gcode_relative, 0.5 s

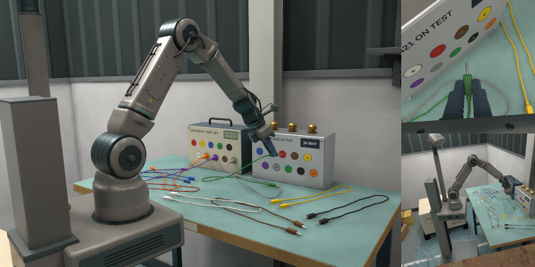R 664 -25 142, 45 -20 -87, -41 -91 0, 11. Base. Camera -335 -818 450, 63 76 -18, 77 -64 -4

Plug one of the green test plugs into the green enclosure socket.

G91 G1 X15.7 Y-22.0 Z-8.9 A-0.2 B-0.3 C30.5 S0.0
